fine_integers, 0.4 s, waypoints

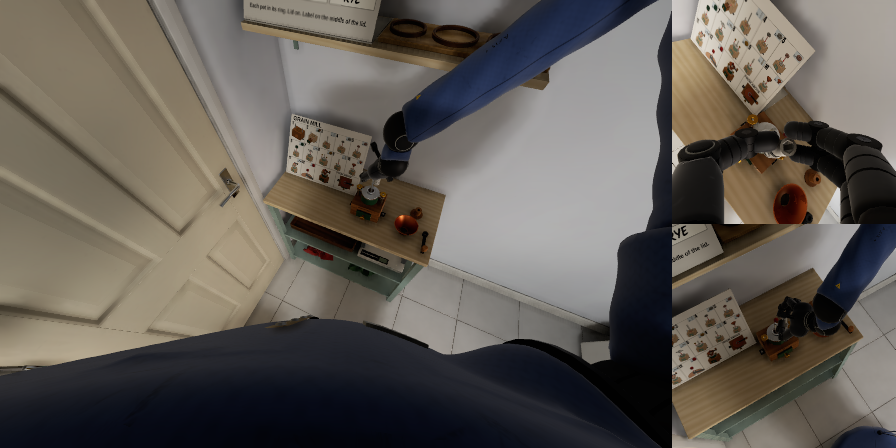R 763 -71 297, 65 6 -76, 43 -85 30, 7, tips 0 -17 158, 15 9 158, -15 16 160. Base. Camera 124 5 930, 51 7 -86, 13 -99 0
76295,-7073,29726,27150,8010,10232,705,0,-1682,15806,1517,927,15779,-1517,1619,15994,0,0,0

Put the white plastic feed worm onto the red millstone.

82596,-5518,30235,27061,9182,10611,0,0,-1090,15509,1517,881,15739,-1517,828,15689,-2,-3,-2
